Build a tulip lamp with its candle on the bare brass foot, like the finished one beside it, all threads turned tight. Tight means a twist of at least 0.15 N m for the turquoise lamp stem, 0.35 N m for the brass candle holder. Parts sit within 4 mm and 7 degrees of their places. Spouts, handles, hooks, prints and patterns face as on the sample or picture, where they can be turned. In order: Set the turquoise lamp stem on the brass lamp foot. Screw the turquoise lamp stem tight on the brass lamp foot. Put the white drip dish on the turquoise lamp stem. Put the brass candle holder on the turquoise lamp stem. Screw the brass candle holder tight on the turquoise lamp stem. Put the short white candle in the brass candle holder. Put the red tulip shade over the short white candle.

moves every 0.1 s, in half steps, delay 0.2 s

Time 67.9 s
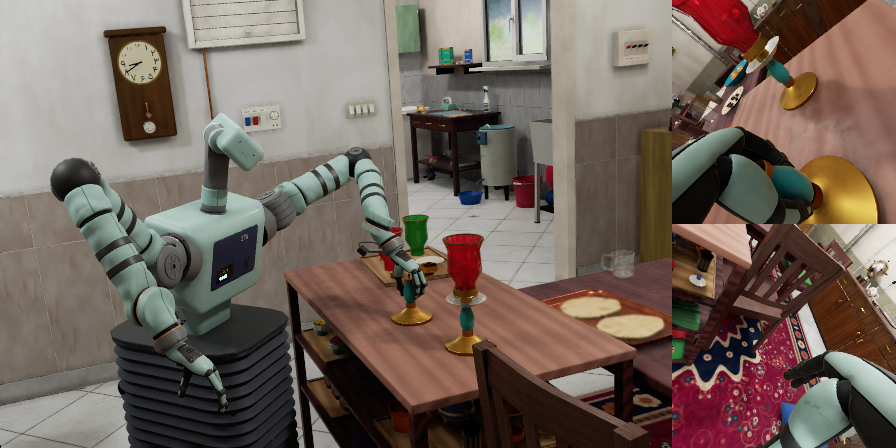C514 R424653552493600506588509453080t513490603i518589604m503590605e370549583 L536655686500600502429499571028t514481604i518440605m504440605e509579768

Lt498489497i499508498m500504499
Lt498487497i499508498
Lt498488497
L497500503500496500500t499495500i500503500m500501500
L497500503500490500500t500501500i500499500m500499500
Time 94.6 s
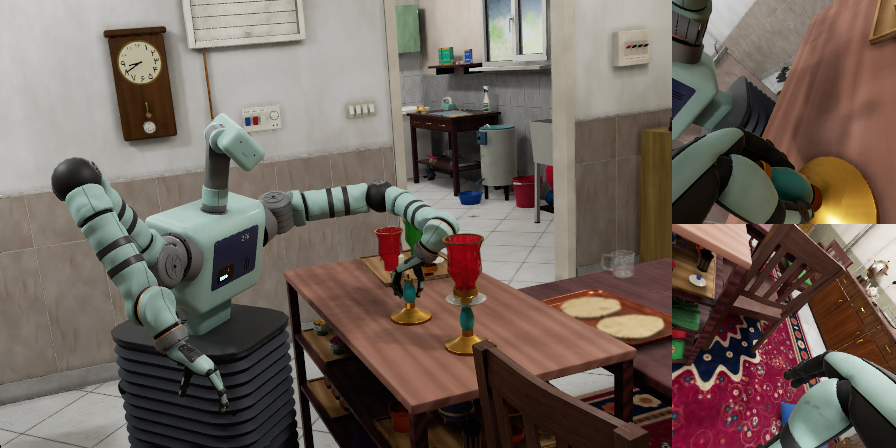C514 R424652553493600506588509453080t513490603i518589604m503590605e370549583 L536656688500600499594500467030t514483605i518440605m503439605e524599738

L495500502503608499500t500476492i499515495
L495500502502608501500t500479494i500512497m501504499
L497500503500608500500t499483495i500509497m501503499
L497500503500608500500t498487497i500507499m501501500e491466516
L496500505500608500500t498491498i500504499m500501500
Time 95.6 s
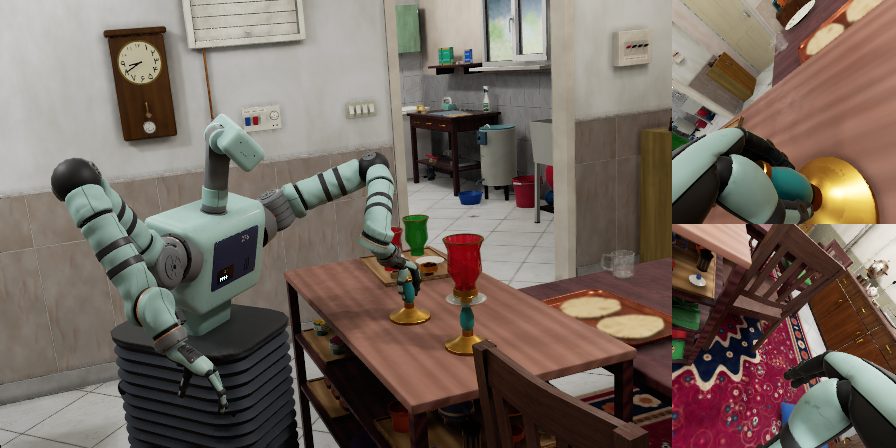C514 R424653552493600506588509453080t513490603i518589604m503590605e370549583 L536656687500600501423500437029t514482604i518441605m503440605e520579738

L500500506498562499500t499487497i499507498m500502500
L500500504498522499500t499485496i500509498m500503499
Lt500480495i500512497m500505499
Lt500479494i500513497
L499500502t501475492i499514496m500507498
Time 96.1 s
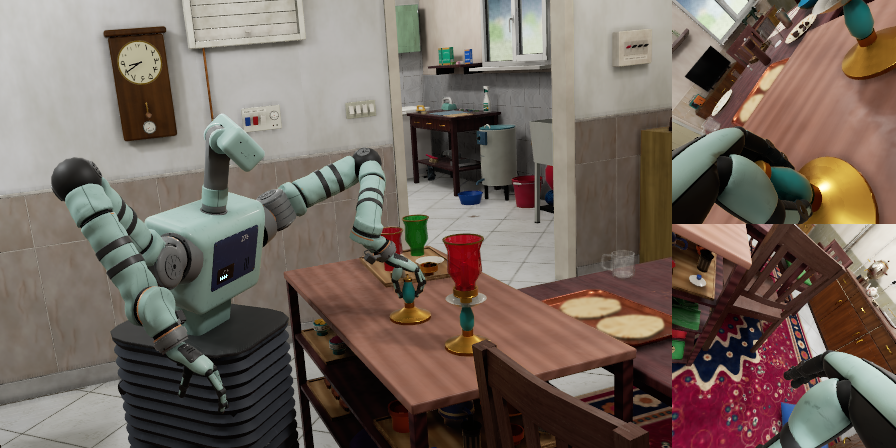C514 R424652553493600506588509453080t513490603i518589604m503590605e370549583 L536656688501600501400501500028t513481604i518441605m504440604e516579753

L498500506500504500500t504464483i498522491m500511496
L496500509500510500500t504463483i498523491
L496502509500528500500t504462482i499526489m501515495
L497502507499546502500t503464483i500526490m501514495
L498504506499560502500t502468486i501523492m501513496
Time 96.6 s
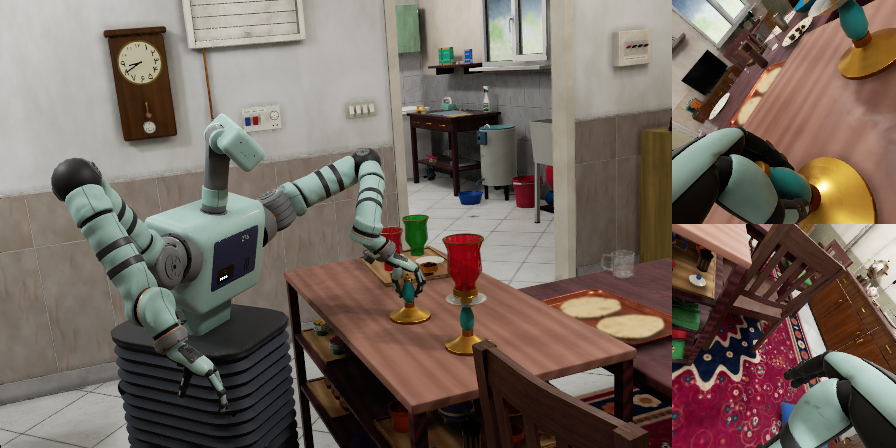C514 R424653552493600506588509453080t513490603i518589604m503590605e371549583 L536656688501600501400501504026t513479604i516441605m503440604e515579755

L498506504500570500500t501473490i498518494m501510497
L498506504500574500500t503478493i492509497m500508498
L500506504498568499500t503484496i495507498m500506499
L500506504498542499500t502488497i497506498m500505499
L501506503t500490498i498506499
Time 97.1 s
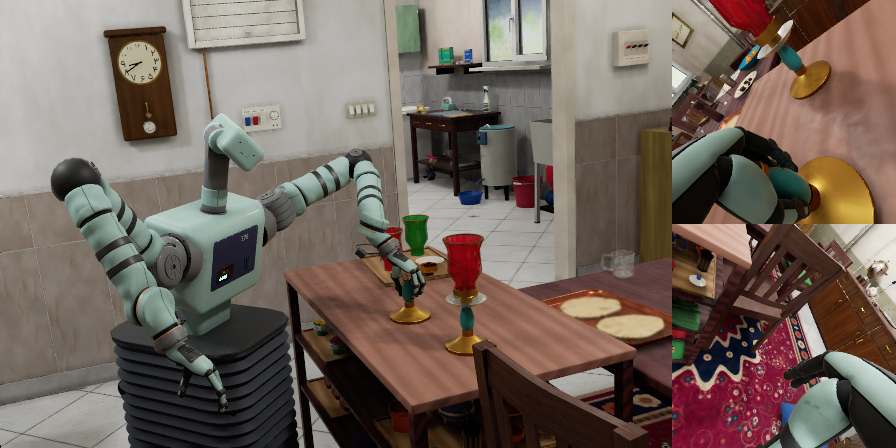C514 R424653552493600506588509453080t513490603i518589604m503590605e370549583 L535656688500600501418500558025t512480604i520443605m503440605e509581768

L501506503499504502500t499491498i499506499m501504499
Lt499485496i499510497m501506498
Lt500476492i499515495m501508497
Lt501470489i499519494m501510497
L499502502500502500500t501467487i498520493m501511496
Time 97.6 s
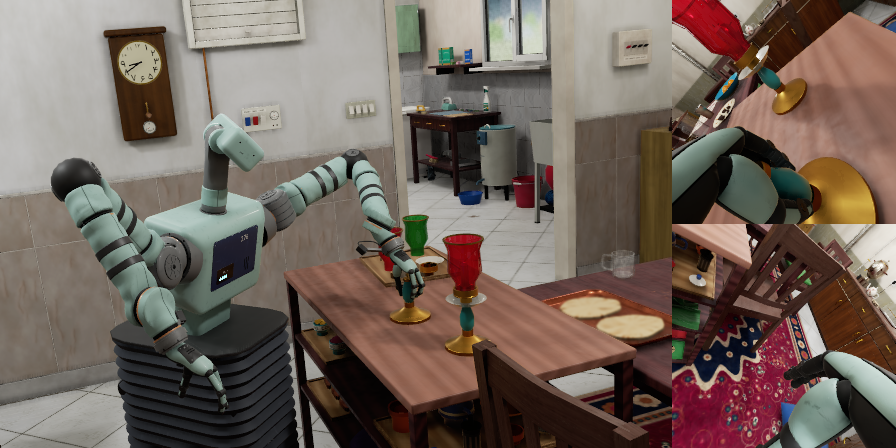C514 R424653552493600506588509453080t513490603i518589604m503590605e371550583 L535656689500600500431501572027t515481604i518442605m503441605e507581771

L499500502500508500500t501467486i498521492m501512496
L499500502500522500500t501468487i498520493m501511496
L498504504500536500500t500473490i499517494m501510496e493486501
L498504504500544500500t499478493i499514496m502508498
L499506502500546500500t498483495i498510497m502506498e499476487
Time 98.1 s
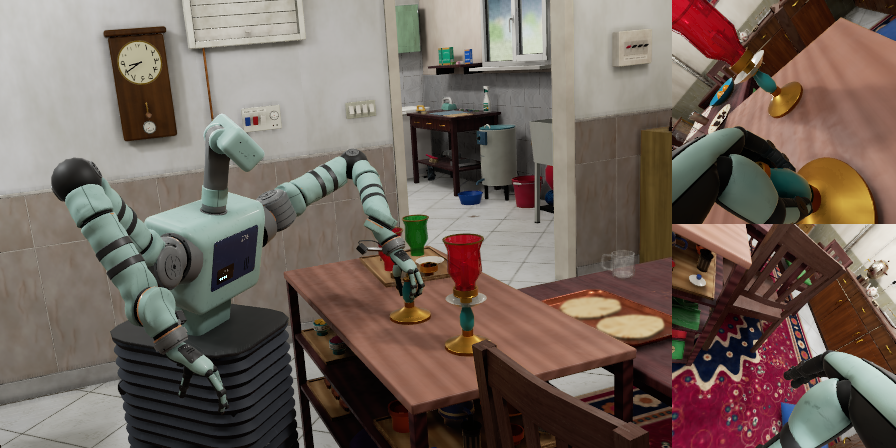C514 R424653552493600506588509453080t513490603i518589604m503590605e371549583 L535656689500600500437500578025t515480604i518443605m502441604e507581772

L502506501500532500500t497487497i498508498m501505499e501472483
L502506501501514498500t498490498i498506499m501504499
hold
L501506503500500500500t498485496i499508498m501505498
Lt499478494i499512497m501507498
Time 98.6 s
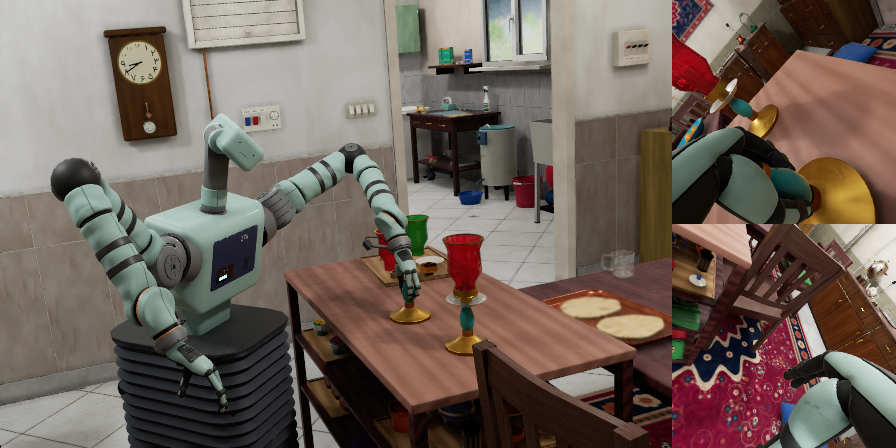C514 R424653552493600506588509453080t513490603i518589604m503590605e371550583 L535656689500600500464500593027t514481605i518442605m503441605e506576770

Lt499478493i499513496m500508497
L501502503500496500500t499490498i500506499m500503499
L502500505500490500500t500501500i500499500m500499500
L500500506500472500500t500502500e495508513
L498502504502450501500t500503500i499498500m500499500
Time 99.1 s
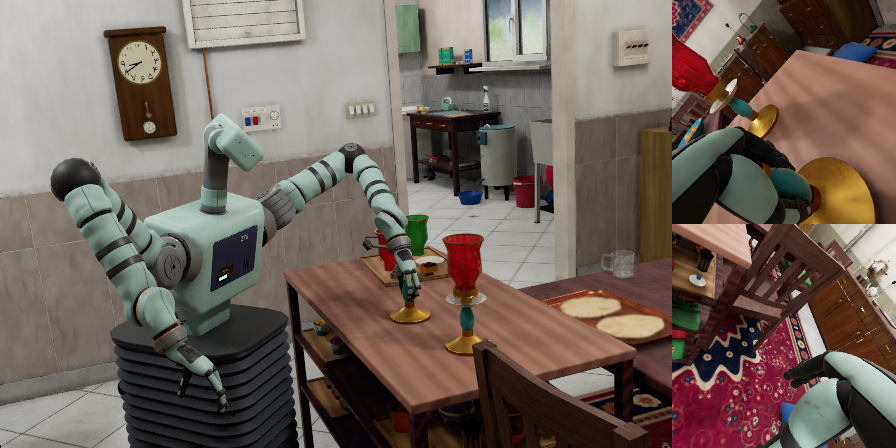C514 R424653552493600506588509453080t513490603i518589604m503590605e371550583 L535656689500600500464500593026t514480604i518442605m503441604e506576770

L498502504500430500500t500503500i499498500m500499500
L497502501499418497500t500505500i499497500m500497500
L497502501499412497500t499504500i499496499m500496500
L500502500500412500500t499502500m500495500e529484441
L500502500500414500500m500498500
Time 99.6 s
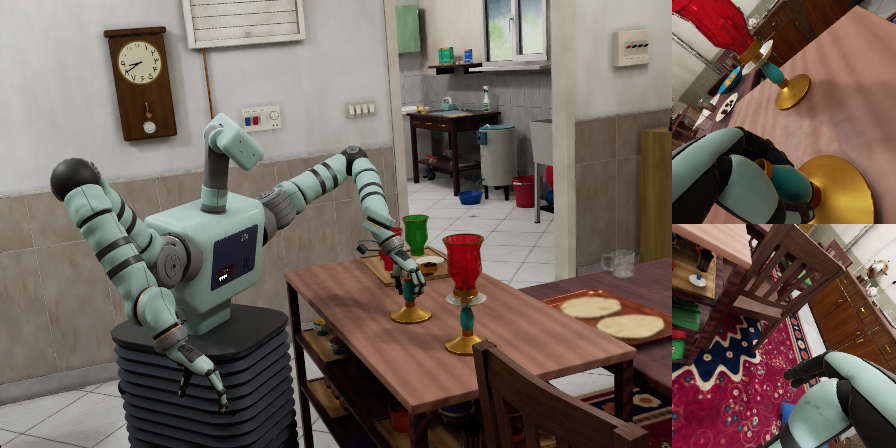C514 R424653552493600506588509453080t513490603i518589604m503590605e370549583 L536656689500600500422500563035t514484604i518437606m503437605e508579769

L497500501501414498500m500501500
L496500500501438498500i500500501
hold
L497502503502496501500
L498504504
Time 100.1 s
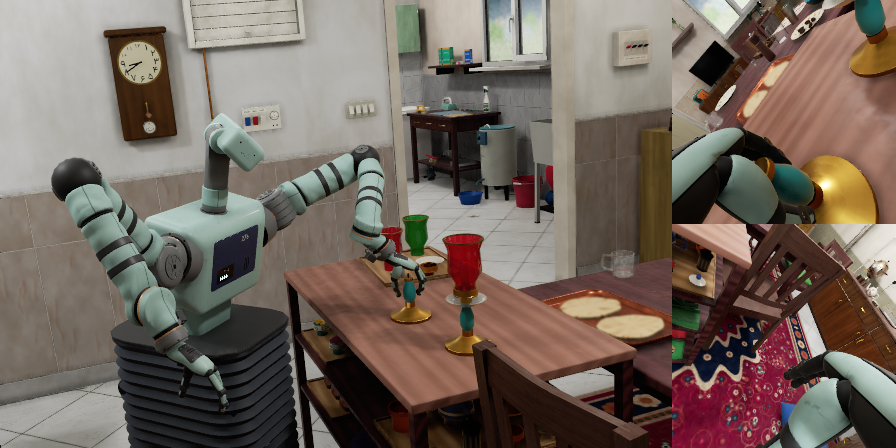C514 R424653552493600506588509453080t513490603i518589604m503590605e371549583 L536656689500600499400500496040t513487604i517434605m503434605e515576753

Lt500499500i500502499
L500502500500502500500t500495500i500506499m500504500
L500502500500506500500
L499502502500508500500t500495500i501500500m500504500
L497502503500508500500t499496500m500504500
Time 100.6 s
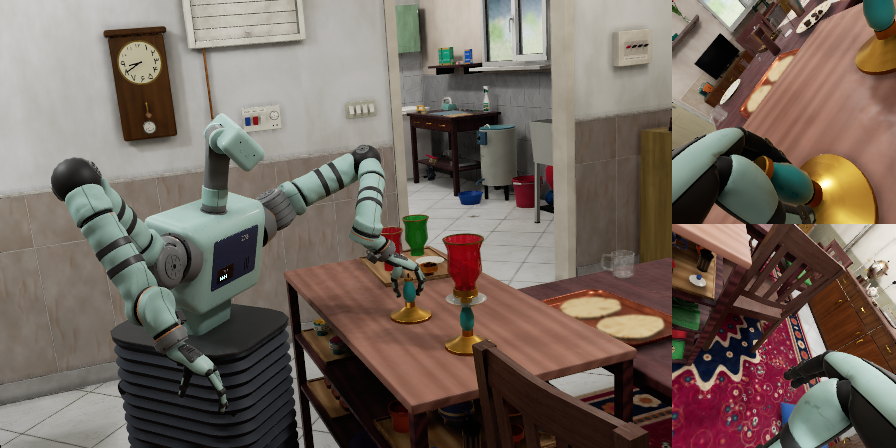C514 R424653552493600506588509453080t513490603i518589604m503590605e370549583 L536656689500600500400500491037t513486605i517436605m503436605e516576752

L497502501500528500500t500499500i500501500m501500500
L497504501500558500500t501488497i500510499m500504499
L497506501500582500500t502478493i499516497m500507498
L497506501500594500500t502475491i499518495m500510497
L497506501498570499500t503472489i499520494m501511497e472498545
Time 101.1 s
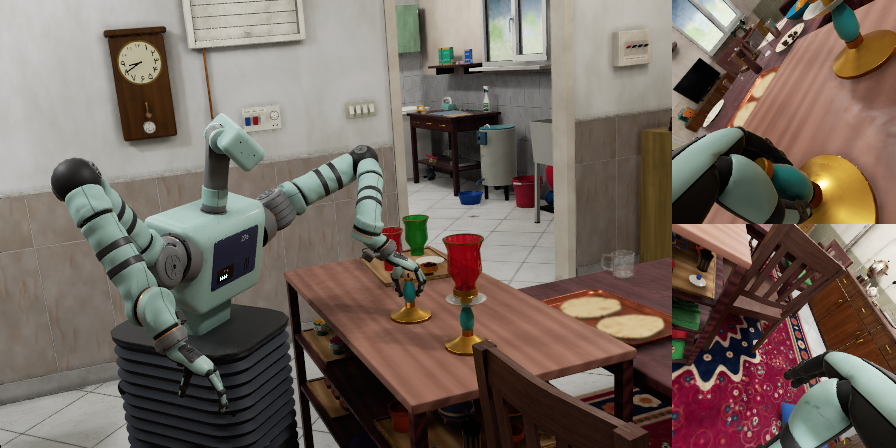C514 R424653552493600506588509453080t513490603i518589604m503590605e370549583 L536656689500600501401500516030t513480604i518437605m503438605e513577759

L499504502497530501500t504469487i499522493m501512496
L498504499t504466483i499525491m501513495
Lt504465482
Lt504469486i500522493m501511496
L499502502500494500500t502485496i501510498m501505499
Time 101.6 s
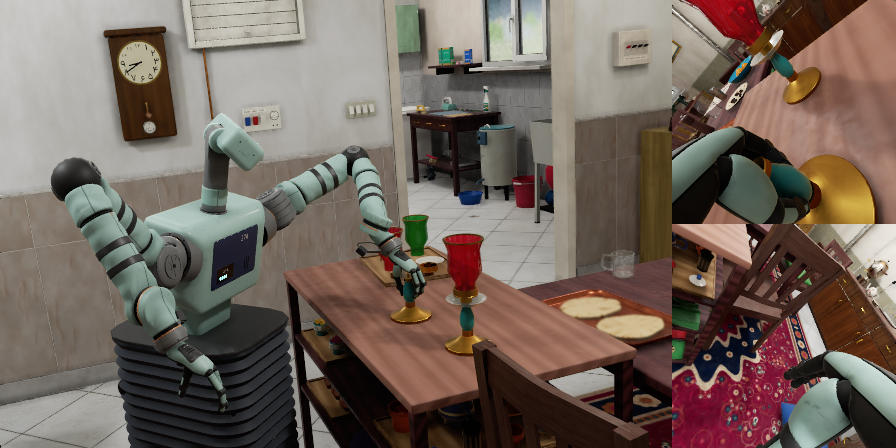C514 R424653552493600506588509453080t513490603i518589604m503590605e370550583 L536656690500600500421500561026t513478604i517439605m502440605e508578769

L501498503500488500500t500501500i501500500m501500500
L501498503500472500500t500501500i500499500m500499500
L499500502500450500500t499501500i499498500m500498500
L499500502500430500500t499501500i499498500m500497500
L499502502500418500500t500503500i499496500m500496500
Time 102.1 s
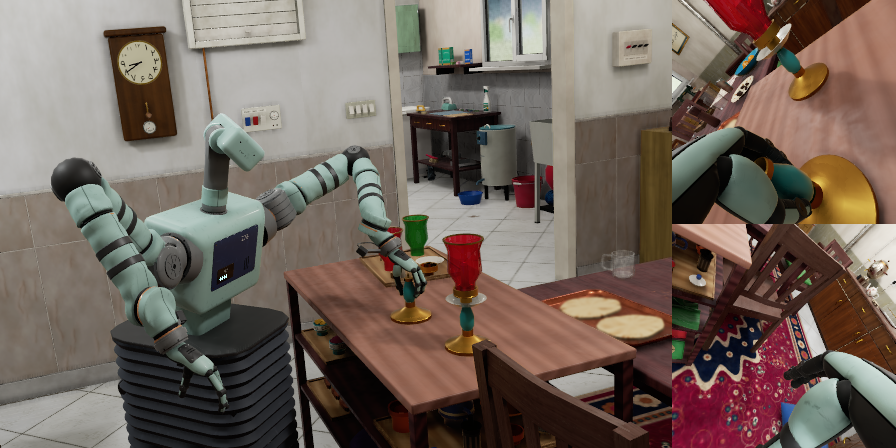C514 R424653552493600506588509453080t513490603i518589604m503590605e370549583 L536656690500600500417500556029t513480604i518438605m503439605e509578768

L498502499500414500500m500498500
L498502499503412499500i500499500
L497502501503412499500t500502500i500502500
L497502501500414500500t500503500i501502500
L497502501500440500500m501500500
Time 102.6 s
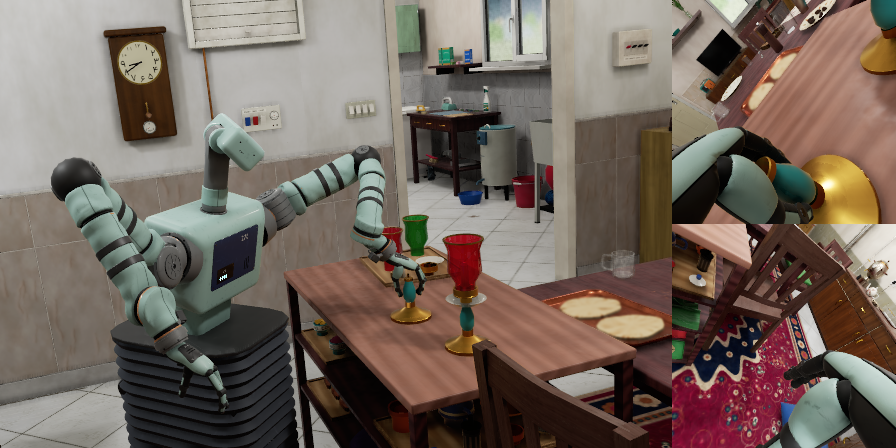C514 R424652552493600506588509453080t513490603i518589604m503590605e370549583 L536656690500600499401500488036t513483604i517434605m503435605e516577750

L497500501502476501500i501500500
hold
L499502502500500500500
Lt500499500i500501500
L499502502500502500500t500495500i500505500m500504500
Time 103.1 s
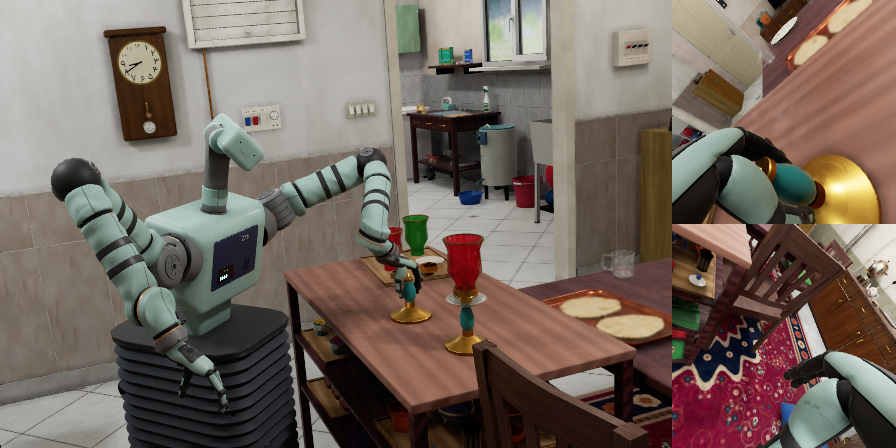C514 R424653552493600506588509453080t513490603i518589604m503590605e370549583 L536656690500600500420500440038t513486604i518435605m503436605e519577740

L499502502500506500500
L499502502500508500500i500505500m500504500
L499502502500508500500t500496500i500499500m500504500
L499502502500524500500t501491498i500507498
L499504502498548499500t502475492i499518495m500507498
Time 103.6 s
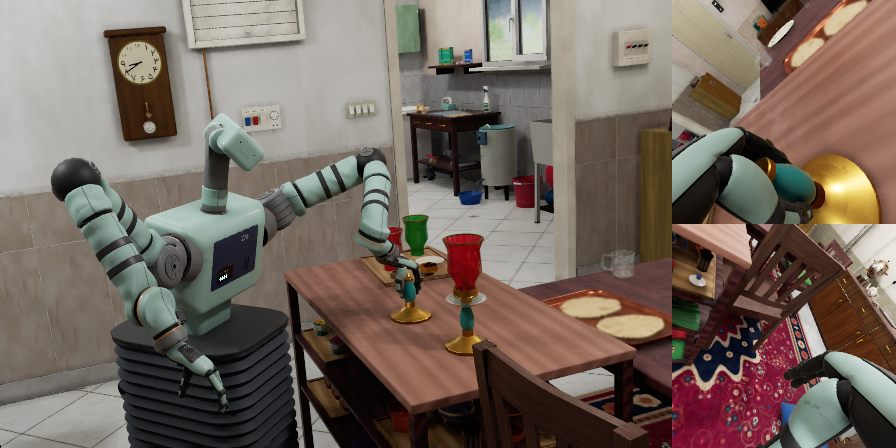C514 R424653552493600506588509453080t513490603i518589604m503590605e370549583 L536656690500600500418500442032t513483604i518438605m503439605e519577740

L499506502498566499500t503466486i499525492m500510496
L499506502500578500500t503472490i499520494m500508497e480496563
L499506502500584500500t504469487i500523492m501510496
L499506502500584500500t504465485i500526491m501511496
L499506502500558500500t505465484i499526490m501512496
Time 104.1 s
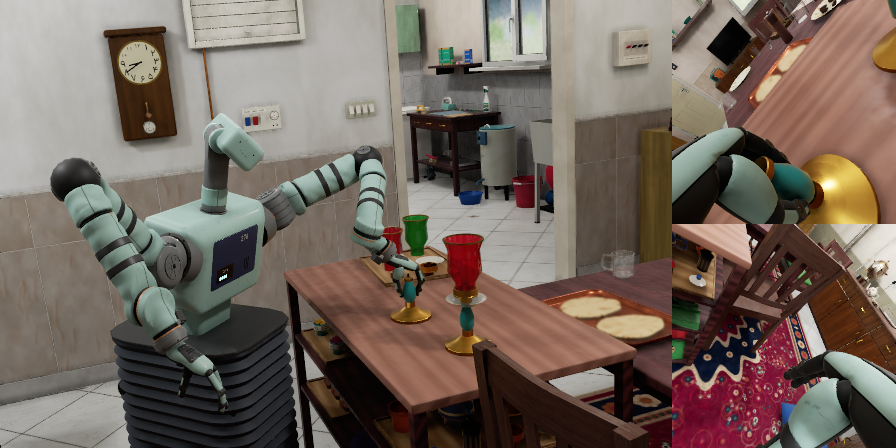C514 R424652552493600506588509453080t513490603i518589604m503590605e370549583 L536656690500600500401500487026t512480604i517440605m503442604e516576751

L497506501498524499500t504467486i497524491m500511496
L498506499t504472489i496521493m500509497
Lt503477492i500518495m500507498
Lt503481494i499515496m501505498
L499504502499502502500t503485496i499512497m501504499
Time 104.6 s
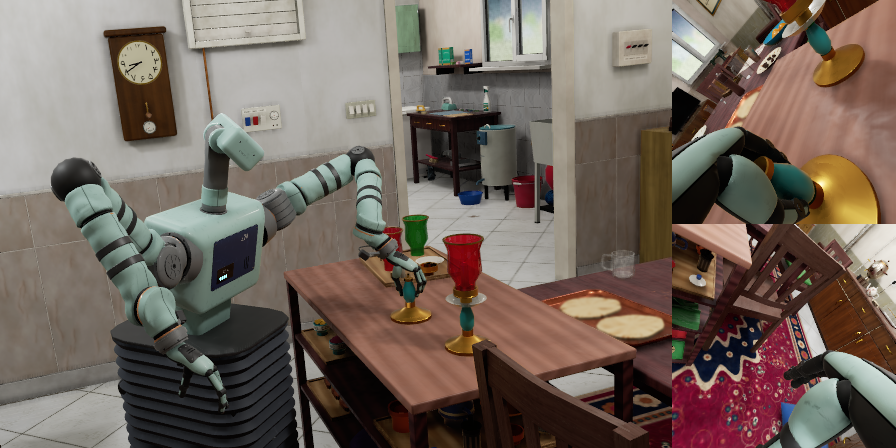C514 R424653552493600506588509453080t513490603i518589604m503590605e370550583 L536656690501600500405501530026t512479604i517440605m503442604e512578763

L497500501499506502500t502486497i499511498
L497500501500520500500t502485496i499513497
L497502501500540500500t502481494i499516496m500506498
L497504501500558500500t502477492i500519494m500507497
L497508501500568500500t501472490i500522493m501508497e479498530
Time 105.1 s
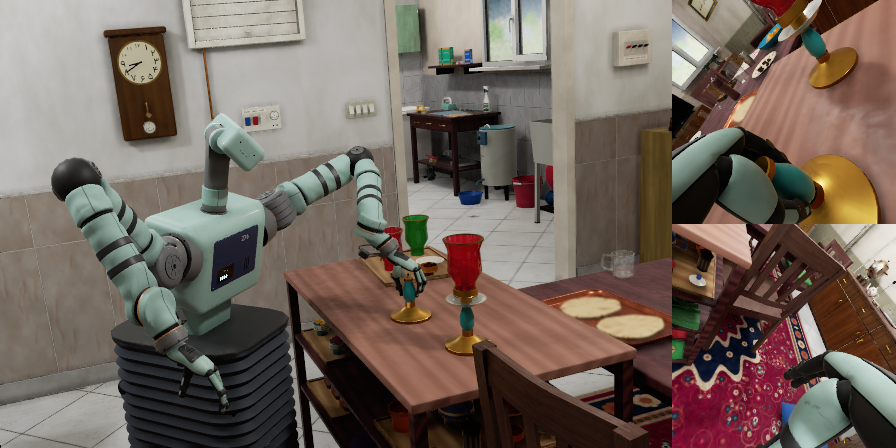C514 R424653552493600506588509453080t513490603i518589604m503590605e370549583 L536656690500600500407500537027t513480604i517439605m503442605e510578765

L496508500500572500500t500467486i500526490m501510496e483492521
L496506500501574503500i500527490m501509497e490484504
L498506499500552500500t495469486
L498506499498522499500t491472488i499525492m501507498
Lt487475490i497521493m501502499
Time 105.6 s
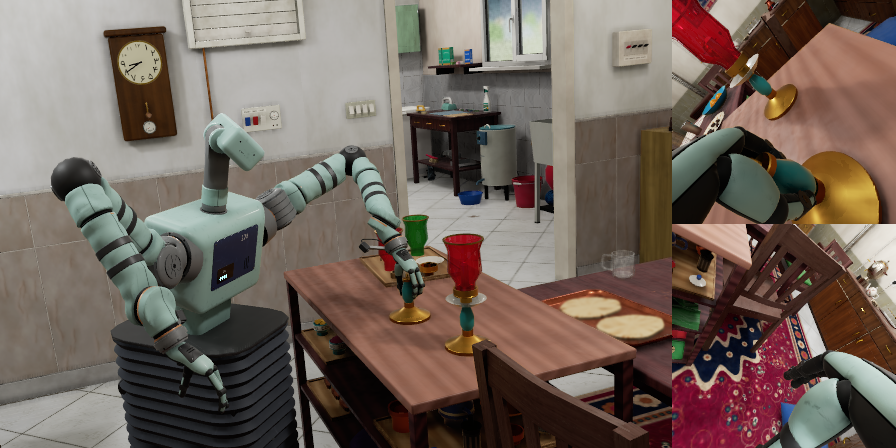C514 R424652553493600506588509453080t513490603i518589604m503590605e370549583 L536656690500600500441500581024t521478604i517438605m503444604e506578771

Lt484480493i497517495m501500500
Lt490487496i500513497m501500500
L498504499t494494499i500506499
Lt502500500i500501500m500501500
L497502501t502500500i500499500m500500499
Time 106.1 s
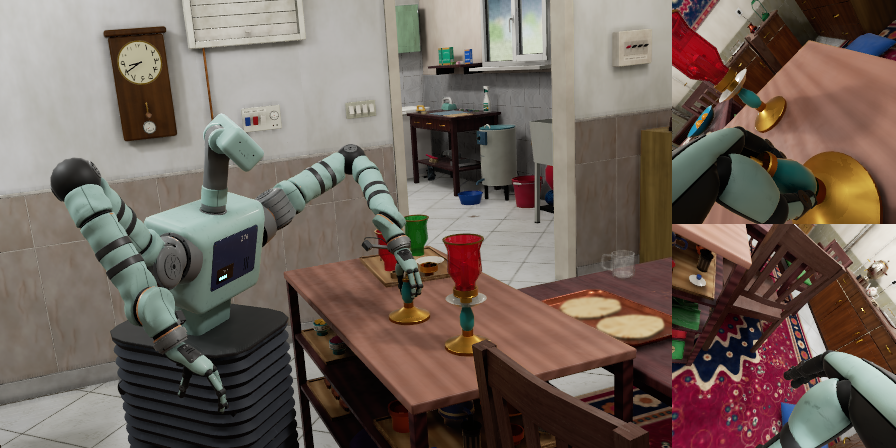C514 R424652552493600506588509453080t513490603i518589604m503590605e370549583 L536656690500600499455501589025t521478604i517438605m503444604e506577771

L496500500500500500500t501501500i500498500m500499500
L494500500502474501500t500501500i500498500m500498500e500508506
L496500500502438501500t500503500i500497500m500496500
L497498501501414498500t495508500i501494500m500491500
L498498499499402497500t492507501i501496500m500491501
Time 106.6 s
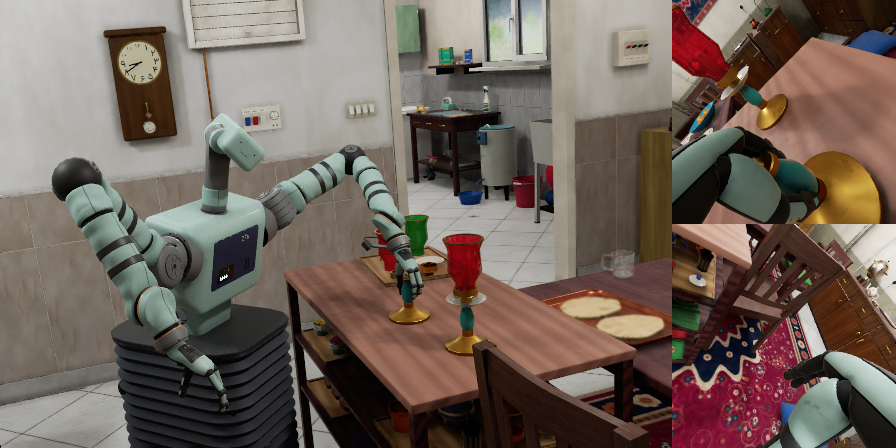C514 R424652552493600506588509453080t513490603i518589604m503590605e370549583 L536656690500600500448500585029t523481604i517436605m503443604e506578772

L499498497499398497500t492505501i501499500m500494501
L499498497501396498500t494501500i500502500e538474416
L500498500501396498500t496500500i500503500e532466398
L499496502501398498500
L497496501501396498500
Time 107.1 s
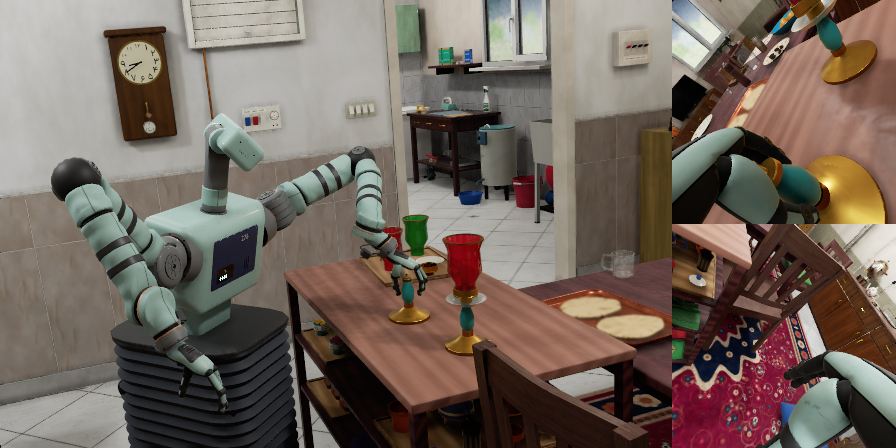C514 R424652552493600506588509453080t513490603i518589604m503590605e370549583 L536655690500600500401500512042t516488605i518432605m503434605e513577759

L497498501502396501500t500499500
L497492501502416501500
L498478499502456501500t500498500
L497462501500488500500
L498448504
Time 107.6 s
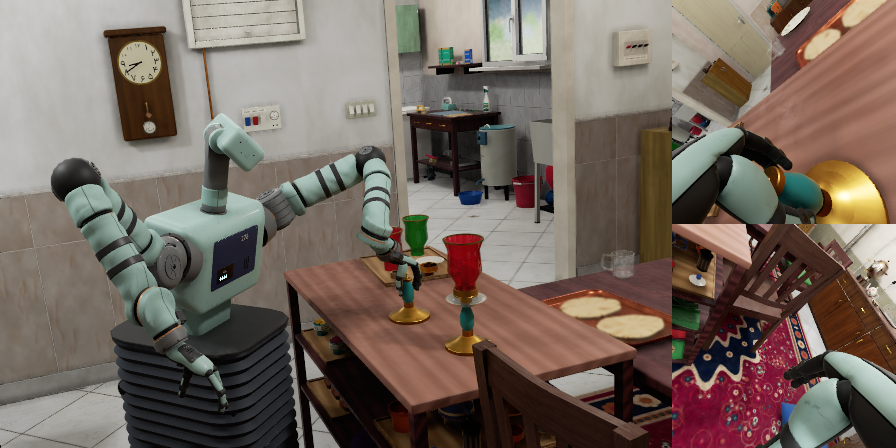C514 R424653552493600506588509453080t513490603i518589604m503590605e370549583 L536653690500600500430500429042t512488605i518434605m503434605e518575738

L507448505500498500500
L526458506500490500500
L546472519499480502500
L558486542499472502500
L560498564497466501500e498510536
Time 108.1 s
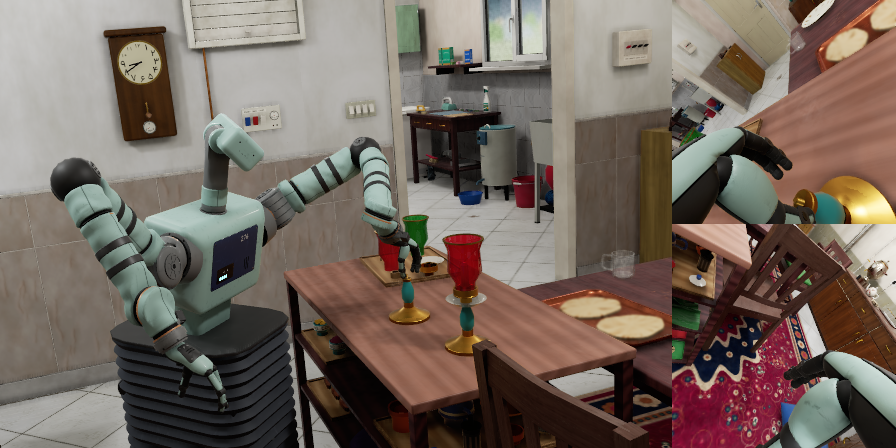C514 R424652552493600506588509453080t513490603i518589604m503590605e370549583 L539641690500600500436500423041t512487605i518434605m503434605e515569739

L555504582496464500500e496514546
L546508591497464501500e492514549
L539512597498464499500e491514548
L534514599498464499500
L530514599498466499500
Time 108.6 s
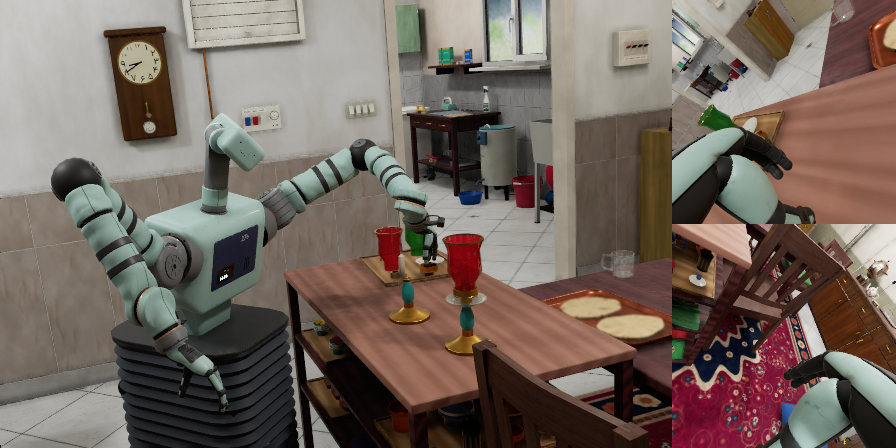C514 R424653552493600506588509453080t513490603i518589604m503590605e370549583 L553639705498600497460496408040t512487605i518434605m503434605e514572750

L526516602498466499500
L524518603496466498500
L520518602496466498500
L517518603498468499500
L513518603498468499500
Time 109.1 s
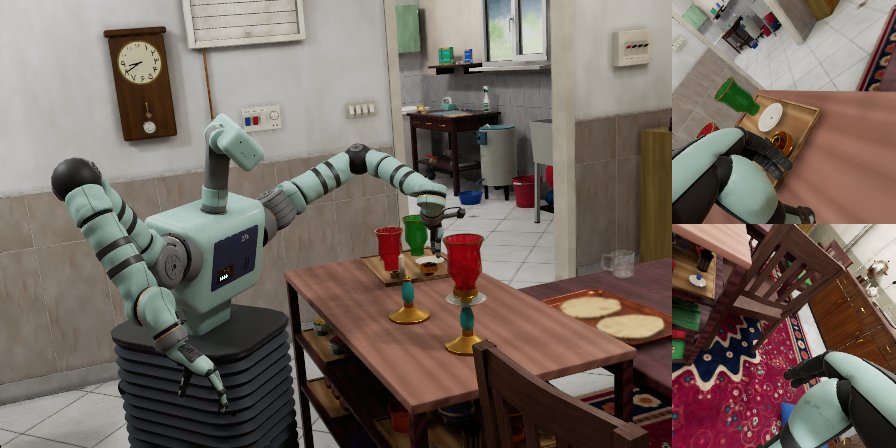C514 R424652552493600506588509453080t513490603i518589604m503590605e370549583 L563643736500600493497493400040t512487605i518434605m503434605e510577764

L511520602498466499500
L509522603498466499500
L504522604496466498500
L500522602497466497500
L496524602499466497500
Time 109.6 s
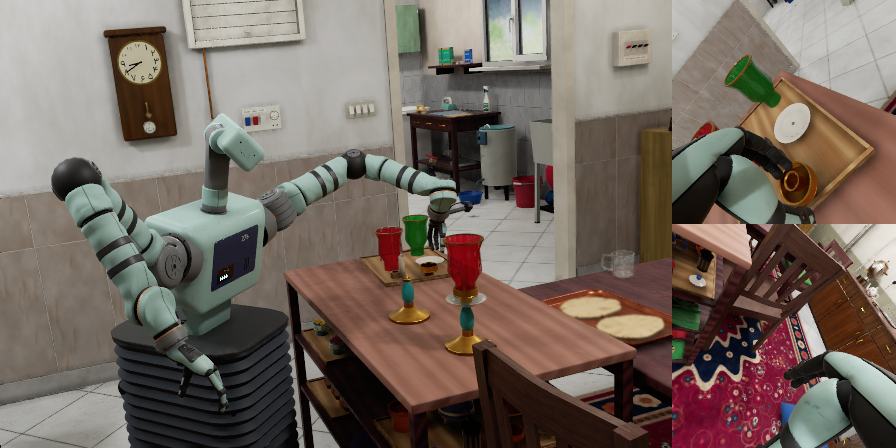C514 R424652553493600506588509453080t513490603i518589604m503590605e370549583 L567648764502599490529490405040t512487605i518434605m503434605e507582772

L490524600499466497500
L483526597499464497500
L475528591499464497500
L463528582499466497500
L458524563499470497500
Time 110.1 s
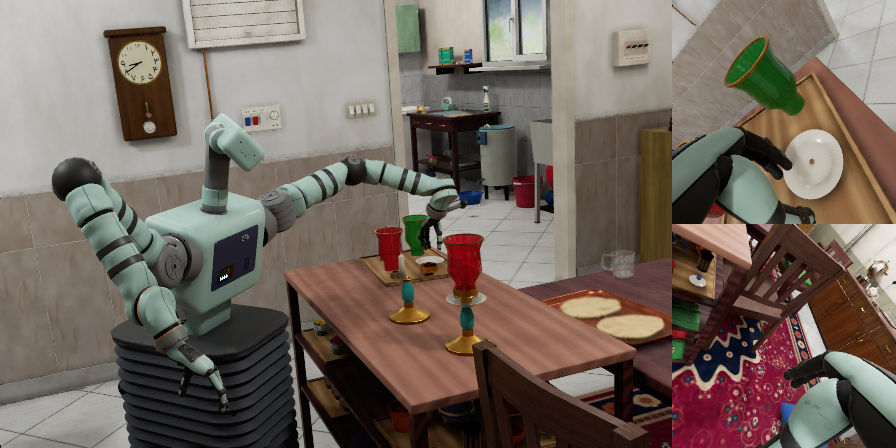C514 R424652553493600506588509453080t513490603i518589604m503590605e370549583 L566654790507599489556487418040t512487605i518434605m503434605e505587777

L460518538499480497500
L469512517499488497500
hold
hold
hold
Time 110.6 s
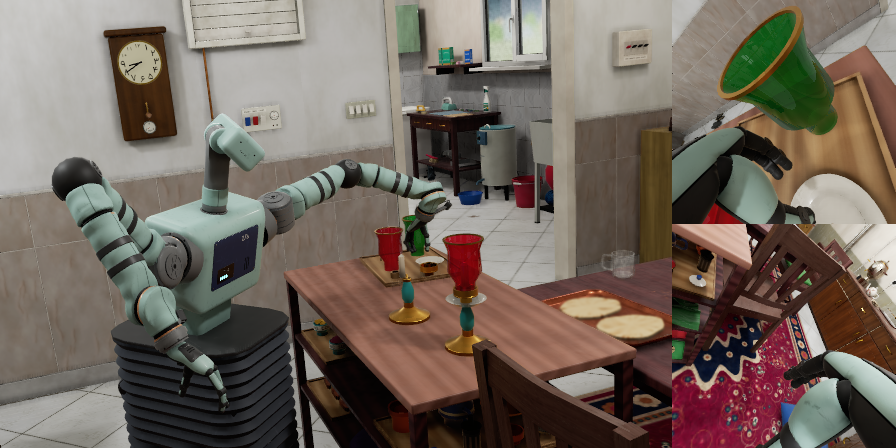C514 R424652553493600506588509453080t513490603i518589604m503590605e371549583 L557660807512599489576484437040t512487605i518434605m503434605e501589782

hold
hold
L496500500
L496500498
hold
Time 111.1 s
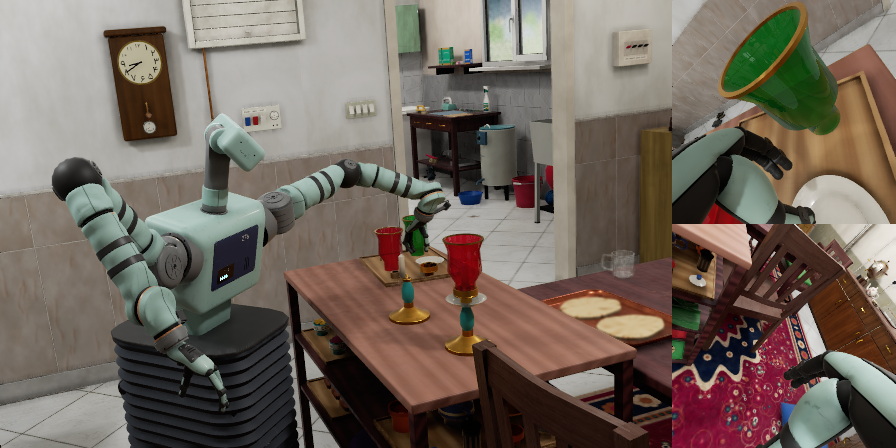C514 R424652553493600506588509453080t513490603i518589604m503590605e371549583 L557660807512599490576484437040t512487605i518434605m503434605e501589782

hold
hold
L497512501t500495500i500505500m501505500
L496522500m501510500
L496526498t500495500i500505500m500505500
L498526499t500495500i500506500m500505500
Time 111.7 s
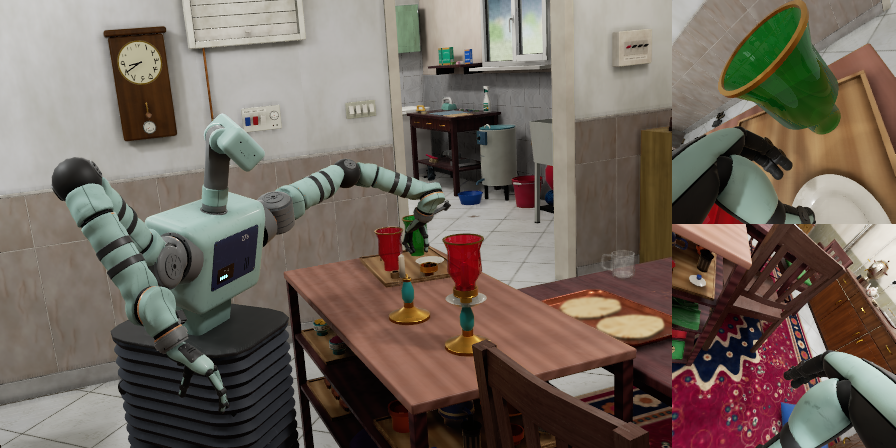C514 R424652553493600506588509453080t513490603i518589604m503590605e371549583 L556661807512599490576484437039t512486605i518435606m503434605e501589782

L500522500t500496500i500505500m500503500
L497518501t501496499i500503499m500502499
L498514499t502483495i500511497m500507498
L498514499t500495499i500504499m500501500
Lt501487496i500509498m500504499
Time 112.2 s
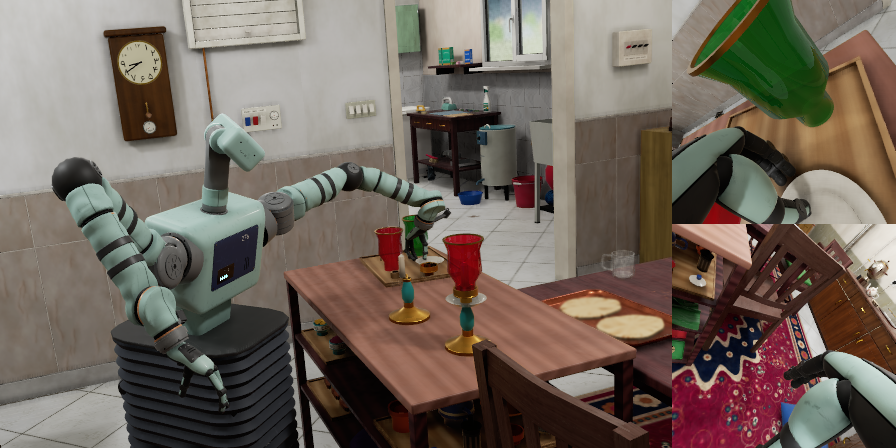C514 R424652553493600506588509453080t513490603i518589604m503590605e371549583 L556667807512599489576484437024t513479605i518443605m504443605e502592781

L499506497500500500500t499507502i500495501m500497501
L501506498i500494502m500497502
Li500491502m500496502
Lt500503501i500493502m500497502
Lt500496500i500500501m500503501
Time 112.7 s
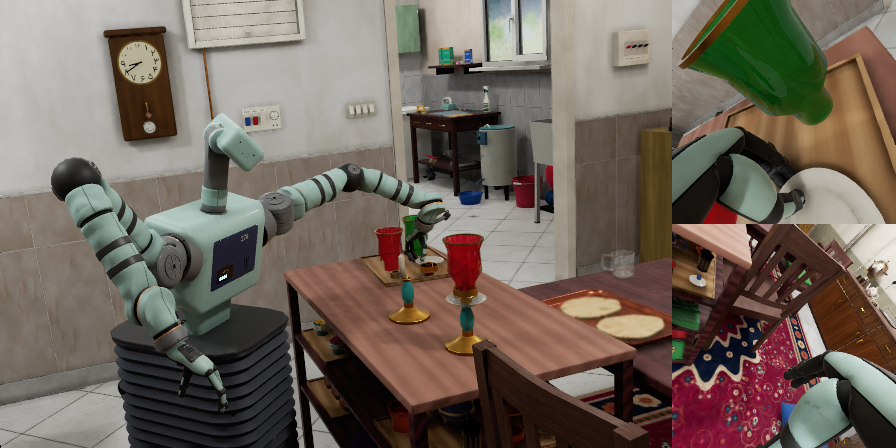C514 R424652553493600506588509453080t513490603i518589604m503590605e371549583 L556668807512599490576484437010t513471603i518450603m504446604e503593781

Lt500495500i500501501
Li500502501
Lt500496501i500502501m500504501
Lt500497500i500503500m500504500
Lt500496500i500504500m500505500
